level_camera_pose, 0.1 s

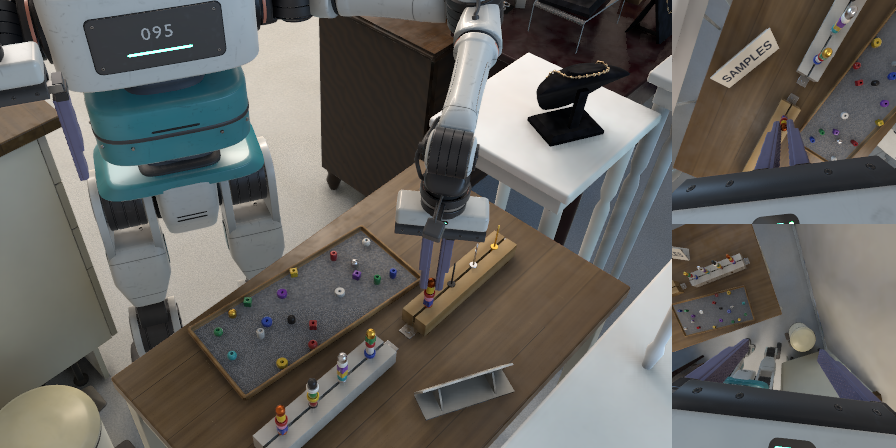R -378 582 643, 0 100 0, -95 0 -30, 128. L 151 871 727, 0 100 0, -99 0 14, 12. Camera 966, 0 72 70, 100 0 0
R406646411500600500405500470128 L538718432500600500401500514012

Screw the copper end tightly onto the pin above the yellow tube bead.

L538717432500600500418500557008
